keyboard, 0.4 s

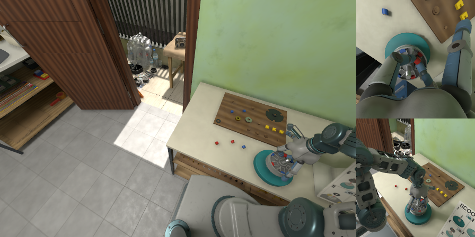R 500 622 213, 6 99 13, 92 0 -39, 10, tips 0 -13 158, 114 0 146, 0 15 158, -107 0 150. Base. Camera 1542, 0 83 56, 100 0 0

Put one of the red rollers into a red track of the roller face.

> f7 x10
